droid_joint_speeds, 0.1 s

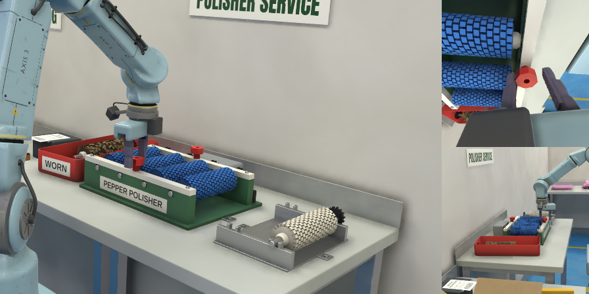R joints -40 13 -33 118 -7 60 59, 445 78 98, 1 1 -100, -96 -28 -1, 41. Torso joints 428. Camera -361 -811 404, 75 62 -22, 65 -76 7

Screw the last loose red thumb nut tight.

[0.27, -0.07, 0.42, 0.05, -0.11, -0.06, -1.86, 0.43, 0.000]
